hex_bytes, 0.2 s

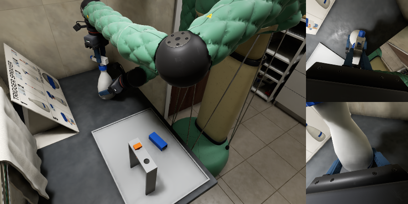R -216 649 772, -78 56 28, 34 0 94, 82. L -216 475 770, 0 100 0, 46 0 89, 21. Camera 693, 3 69 72, 100 -4 0

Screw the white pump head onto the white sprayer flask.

8008008008008008005778007FF820800800800FF8
